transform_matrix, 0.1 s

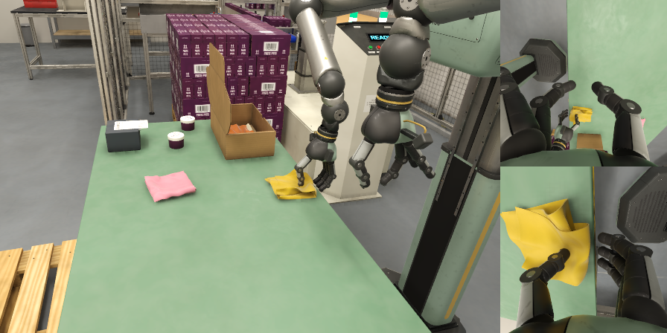R 429 -62 13, 19 1 -98, -98 0 -19, 43, tips 0 -31 145, 23 30 147, 0 30 147, -23 29 147. L 474 296 240, -1 1 -100, 100 1 -1, 24, tips 0 22 145, 23 -103 129, 0 -20 147, -23 -102 129. Base. Camera 874 817 587, -24 -84 -48, -97 25 4
right matrix: -0.003 -0.982 0.190 0.429 -1.000 0.005 0.008 -0.062 -0.009 -0.190 -0.982 0.013; gripper: 0.043; thumb: 0.000 -0.031 0.145; index: 0.023 0.030 0.147; middle: 0.000 0.030 0.147; ring: -0.023 0.029 0.147
left matrix: -0.012 1.000 -0.007 0.474 1.000 0.012 0.007 0.296 0.008 -0.007 -1.000 0.240; gripper: 0.024; thumb: 0.000 0.022 0.145; index: 0.023 -0.103 0.129; middle: 0.000 -0.020 0.147; ring: -0.023 -0.102 0.129
base: 0.000 0.000 0.000

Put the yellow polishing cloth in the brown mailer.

right matrix: -0.002 -0.957 0.291 0.427 -1.000 0.005 0.012 -0.062 -0.013 -0.291 -0.957 0.010; thumb: 0.000 -0.030 0.145
left matrix: -0.012 1.000 -0.007 0.474 1.000 0.012 0.008 0.296 0.009 -0.007 -1.000 0.240; ring: -0.023 -0.103 0.129
